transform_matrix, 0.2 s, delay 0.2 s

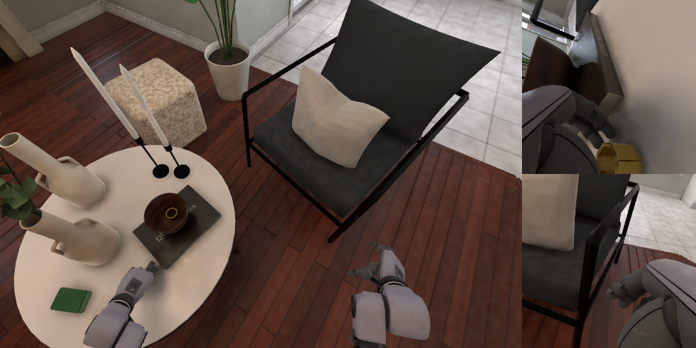R 371 -286 174, 26 28 -93, 71 -70 -2, 96, tips 15 -12 123, 26 105 124, 5 106 125, -16 106 122, -40 102 103. L 285 412 19, 19 43 -88, -91 41 0, 64, tips 15 -5 125, 24 -86 125, 5 -84 125, -11 -40 66, -27 -38 60. Base. Camera 227 5 877, 51 3 -86, 7 -100 0
right matrix: 0.653 0.712 0.257 0.371 0.655 -0.702 0.280 -0.286 0.380 -0.015 -0.925 0.174; gripper: 0.096; thumb: 0.015 -0.012 0.123; index: 0.026 0.105 0.124; middle: 0.005 0.106 0.125; ring: -0.016 0.106 0.122; little: -0.040 0.102 0.103
left matrix: -0.362 -0.913 0.190 0.285 -0.805 0.408 0.431 0.412 -0.471 0.003 -0.882 0.019; gripper: 0.064; thumb: 0.015 -0.005 0.125; index: 0.024 -0.086 0.125; middle: 0.005 -0.084 0.125; ring: -0.011 -0.040 0.066; little: -0.027 -0.038 0.060
base: 0.000 0.000 0.000

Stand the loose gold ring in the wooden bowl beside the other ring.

right matrix: 0.653 0.712 0.256 0.371 0.655 -0.702 0.280 -0.287 0.380 -0.015 -0.925 0.174
left matrix: -0.362 -0.913 0.190 0.286 -0.805 0.408 0.431 0.412 -0.471 0.003 -0.882 0.018; gripper: 0.053; thumb: 0.015 -0.010 0.125; index: 0.024 -0.078 0.125; middle: 0.005 -0.076 0.126; ring: -0.011 -0.040 0.067
